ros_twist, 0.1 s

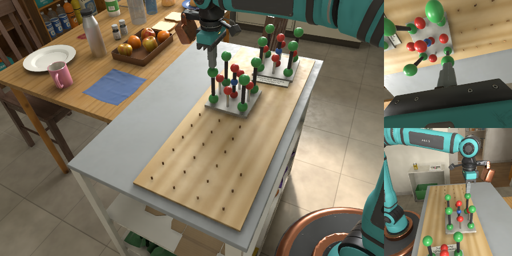R 649 -230 186, 0 0 -100, 0 100 0, 0. Camera 288 502 689, 39 -61 -69, -88 -47 -7

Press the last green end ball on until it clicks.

twist: {linear: {x: -0.003, y: 0.003, z: -0.053}, angular: {x: 0.00, y: 0.00, z: 0.00}}
gripper: {position: 0.000}
